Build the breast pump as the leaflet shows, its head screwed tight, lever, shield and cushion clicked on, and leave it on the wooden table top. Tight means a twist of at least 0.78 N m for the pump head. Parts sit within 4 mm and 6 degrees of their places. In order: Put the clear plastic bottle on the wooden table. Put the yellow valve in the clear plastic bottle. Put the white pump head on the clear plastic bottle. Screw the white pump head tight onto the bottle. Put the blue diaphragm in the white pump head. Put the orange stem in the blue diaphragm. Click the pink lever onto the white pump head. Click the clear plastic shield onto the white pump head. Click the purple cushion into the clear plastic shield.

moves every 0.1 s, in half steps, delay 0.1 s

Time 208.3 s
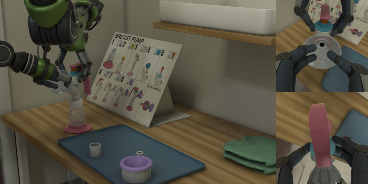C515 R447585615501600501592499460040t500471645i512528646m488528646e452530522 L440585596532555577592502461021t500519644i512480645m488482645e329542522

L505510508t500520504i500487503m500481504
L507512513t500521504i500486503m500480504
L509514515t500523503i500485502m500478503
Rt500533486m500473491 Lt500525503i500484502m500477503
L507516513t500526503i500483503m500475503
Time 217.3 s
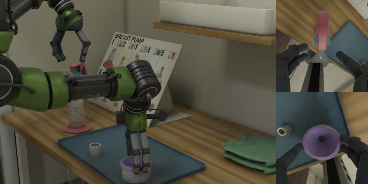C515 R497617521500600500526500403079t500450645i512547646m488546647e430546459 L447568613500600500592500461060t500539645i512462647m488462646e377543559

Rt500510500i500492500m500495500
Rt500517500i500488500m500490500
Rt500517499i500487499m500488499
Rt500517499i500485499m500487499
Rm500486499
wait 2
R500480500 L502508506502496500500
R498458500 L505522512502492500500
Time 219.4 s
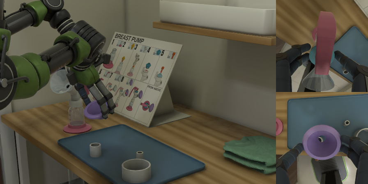C515 R469589552525591534567509427076t500452645i512546646m488545647e433543441 L447584616500600500594500466047t500533645i512469647m488469647e375544557

R389450597538456469500 Lt500500501i500501500m500501500
R389450595538458469500 Lt500487497i500510497m500509498
R389452595538460469500 Lt500475491i500520494m500519494
R395460593536462468500 Lt500466485i500527491m500526491
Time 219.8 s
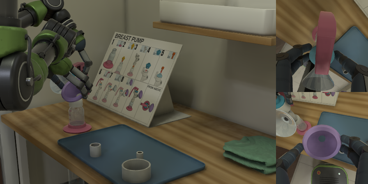C515 R451580569530576558585507448076t500452645i512546646m488545647e442544441 L447584616500600500594500466043t500531646i512471647m488471647e375544557

R426480587530470476500 L500502498t500468486
R459502575519480483500 L500504498t500468487i500528490m500527491
R484510551 Lt500469487
hold
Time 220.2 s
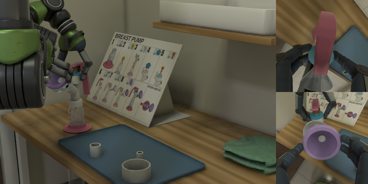C515 R438576584528559575594501465076t500452645i512546646m488545647e446546450 L448584616500600500594500466040t500528644i512471646m488471646e375544557

L498504500
L498504498500500500500
hold
hold
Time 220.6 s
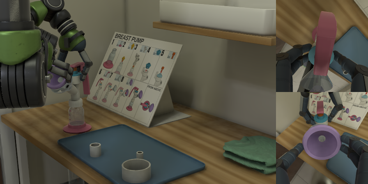C515 R437577588527558577594500466076t500452645i512546646m488545647e445546453 L448584616500600500594500466039t500528644i512471646m488472646e375543557

R500504504502502498500
R499510512
R499516520502504496500
R500520524500506494500
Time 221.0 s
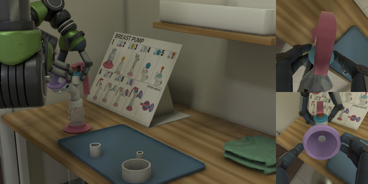C515 R437577588528557577594500466076t500452645i512546646m488545647e445547453 L448584615500600501594500466039t500528644i512471646m488472646e376544557

R502520524
R504516522
R505514518
R505510514t500513499i500488499m500490499
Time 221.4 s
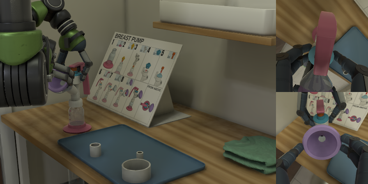C515 R438581592532556576593497463076t500452645i512546646m488545647e445547458 L448584616500600500594500466039t500528644i512471646m488472646e376544557

R503506508t500504500i500496500m500497500
Rt500499500i500501500m500501500
Rt500498500i500502500m500502500
Rt500497500i500503500m500503500
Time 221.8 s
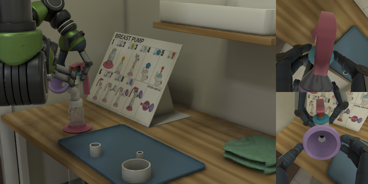C515 R438582595532556576593497463078t500451645i512547646m488546647e445547460 L448584616500600501594500466039t500528644i512471646m488472646e376544557

hold
Ri500502500
Rm500502500
R498498498
R495492490t500501500
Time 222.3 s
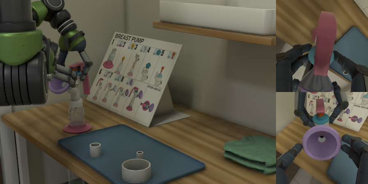C515 R438582595532556576593497463084t500448645i512550646m488549647e445547460 L448584616500600500594500466039t500528644i512471646m488472646e376544557

R491484481500498502500
R490482477
R491482479
R493488485
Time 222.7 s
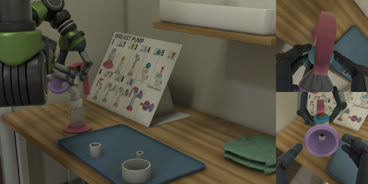C515 R437580592531557576593498464083t500449645i512550646m488550647e445547457 L448584616500600500594500466039t500528644i512471646m488472646e376544557

hold
hold
hold
Rt500505500i500495500m500496500
Rt500513500i500487500m500488500
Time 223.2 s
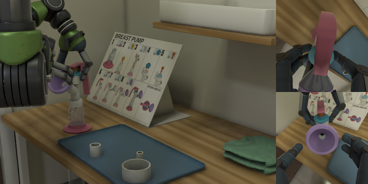C515 R437579591531557576593498464083t500449645i512550646m488550647e446547456 L448584616500600501594500466039t500528644i512471646m488472646e376544557

Rm500488500
Rt500511500i500489500m500488500
Rt500504500i500497500m500497500
Rt500503500i500497500m500497500
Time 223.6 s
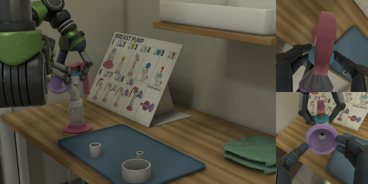C515 R437579591531557576593498464057t500463645i512537646m488537647e446547456 L448584616500600501594500466039t500528644i512471646m488472646e376544557

Rt500504500i500497500m500497500
Rt500510498i500492499m500492499
Rt500503500i500498500m500498500
Rt500498500i500501500
Rt500495501
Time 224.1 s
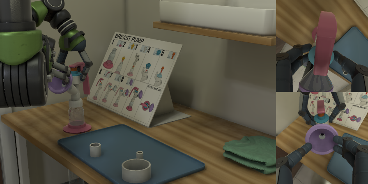C515 R437579591531557576593498464045t500469645i512532646m488532646e446547456 L448584616500600501594500466039t500528644i512471646m488472646e376544557

hold
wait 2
R500502504498502500500
R501506508496502500500
R503510514
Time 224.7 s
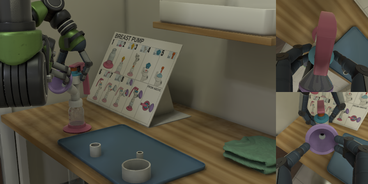C515 R437579591531557576593498464051t500465645i512534646m488533647e446547456 L448584616500600501594500466039t500528644i512471646m488472646e376544557

R505512514498502500500
R507512517
R507514519
R511518521
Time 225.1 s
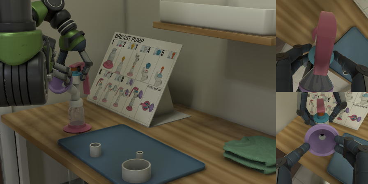C515 R437580593532558575593497463051t500465645i512534646m488534646e445547459 L448584616500600501594500466039t500528644i512471646m488472646e376543557

R512522525i500500501
Rm500500501
hold
L497504492
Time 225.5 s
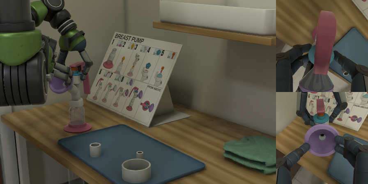C515 R438581594532557576593498463051t500465645i512534646m488534646e445547460 L448584616500600502594500466039t500528644i512471646m488472646e376543557

Rt500499502i500500502
hold
Rm500500502
R507518515
R504512506
R500506498 L497502492498500500500
R499500492t500498501 L498500496500500500500
R497496488 L498498498t500483495i500514497m500514497
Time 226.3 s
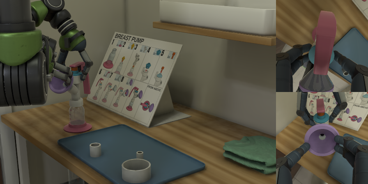C515 R437581594532557575593498463051t500465646i512534647m488534647e445547459 L448584617500600501594500466039t500528644i512471646m488472646e376543557

R495492486 Lt500499500i500500501m500501500
R490482477t500500499 Lt500501500i500498500m500499500
R484472465t500501499i500500499m500500499 Lt500502500i500497500m500498500
R479466454t500494499i500507499m500507499 Lt500503500i500497500m500497500
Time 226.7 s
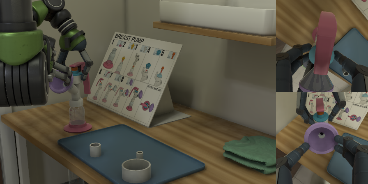C515 R437580592532558575593497463053t500464646i512534648m488534648e445547457 L448584617500600502594501466043t500530645i512470647m488470646e376544557

R479464450t500492500i500509499m500509499 Lt500507500i500493500m500492500
R483468459 Lt500509501m500493500
R490480473t500496500 Lt500506501
L500484500
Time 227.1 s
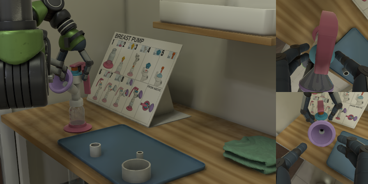C515 R434574584532558575593497463066t500458646i512541647m488541647e447546451 L448584616500600502594500466055t500537645i512464647m488464647e376543557

L500458500
L500424500
L500394498
L498384498
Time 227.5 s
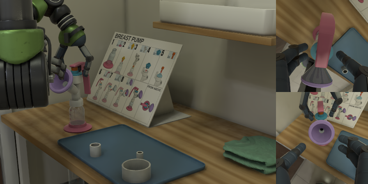C515 R433573583532558575593497463069t500456646i512543646m488543647e447546450 L448579617500600502594500466060t500540646i512462647m488462646e376543558

L498394496
L498424498
L498458498
L500482498500500500500
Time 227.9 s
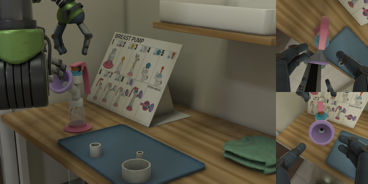C515 R433573583532558575593497463069t500456646i512543646m488543647e448546450 L448561616501600502594500466060t500540646i512462647m488462646e380541562

hold
hold
L498500498
hold
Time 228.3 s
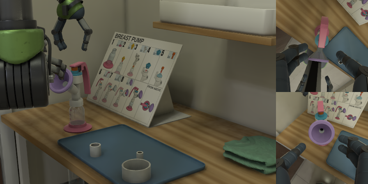C515 R433573583532558575593497463069t500456646i512543646m488543647e447546450 L448559616500600502594500466060t500540646i512462647m488462646e380541562

hold
hold
hold
hold
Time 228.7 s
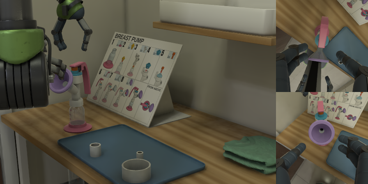C515 R433573583532558575593497463069t500456646i512543646m488543647e447546450 L448559616500600502594500466060t500540646i512462647m488462646e380541562

hold
hold
hold
hold
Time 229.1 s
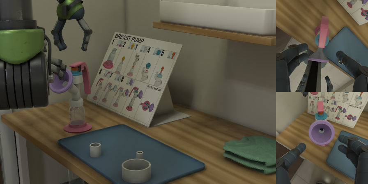C515 R433573583532558575593497463069t500456646i512543646m488543647e447546450 L448559617500600502594500466060t500540646i512462647m488462646e380541562

done
